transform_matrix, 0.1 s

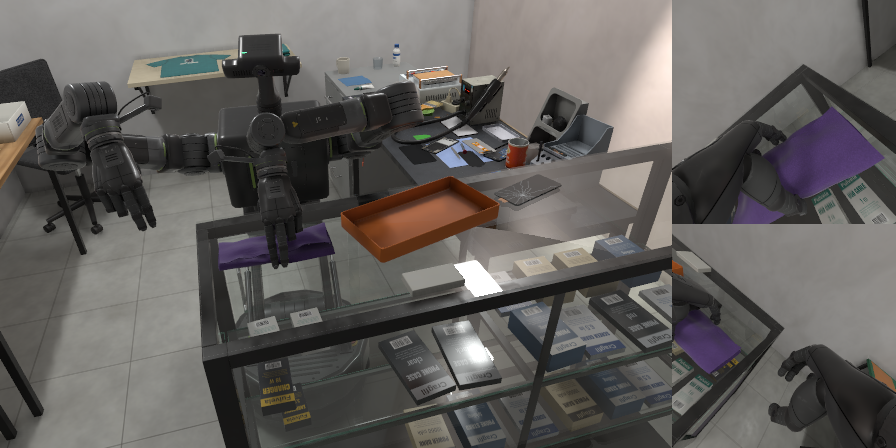R 534 -245 113, -2 10 -99, 96 29 1, 41, tips 15 19 124, 23 74 125, 6 75 125, -10 41 66, -21 39 60. L 539 -14 14, 1 0 -100, -99 -10 -1, 89, tips 15 5 124, 24 -98 126, 6 -101 125, -10 -40 66, -22 -39 60. Base. Camera 1370 20 586, -84 9 -54, 13 99 -5
right matrix: -0.290 0.957 -0.018 0.534 0.951 0.290 0.103 -0.245 0.103 0.013 -0.995 0.113; gripper: 0.041; thumb: 0.015 0.019 0.124; index: 0.023 0.074 0.125; middle: 0.006 0.075 0.125; ring: -0.010 0.041 0.066; little: -0.021 0.039 0.060
left matrix: 0.102 -0.995 0.009 0.539 -0.995 -0.102 -0.002 -0.014 0.002 -0.009 -1.000 0.014; gripper: 0.089; thumb: 0.015 0.005 0.124; index: 0.024 -0.098 0.126; middle: 0.006 -0.101 0.125; ring: -0.010 -0.040 0.066; little: -0.022 -0.039 0.060
base: 0.000 0.000 0.000

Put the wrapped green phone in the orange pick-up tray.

right matrix: -0.290 0.957 -0.017 0.534 0.951 0.291 0.102 -0.245 0.103 0.013 -0.995 0.113; ring: -0.010 0.041 0.065
left matrix: 0.101 -0.995 0.002 0.536 -0.995 -0.101 -0.002 -0.014 0.002 -0.002 -1.000 0.012; gripper: 0.069; thumb: 0.015 -0.008 0.124; index: 0.024 -0.089 0.125; middle: 0.006 -0.088 0.125; little: -0.021 -0.039 0.059
